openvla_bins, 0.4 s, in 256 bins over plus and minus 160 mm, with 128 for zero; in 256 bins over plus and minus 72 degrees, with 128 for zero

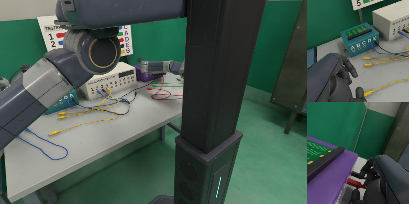R 45 -201 1340, 8 45 89, 72 -65 26, 13, tips 17 27 107, 17 67 107, 6 43 73, -10 41 62, -21 40 57. L -455 25 746, 37 67 64, 55 40 -73, 12, tips 17 -28 106, 17 -66 108, 6 -43 74, -10 -40 66, -21 -39 60. Base. Camera 532, -3 -87 -50

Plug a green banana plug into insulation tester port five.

127 122 117 128 127 129 30 128 129 128 128 126 128 128 128 129 128 128 130 128 128 129 128 128 128 128 128 128 30 128 128 128 128 128 128 128 128 128 128 128 128 128 128 128 128 128 128
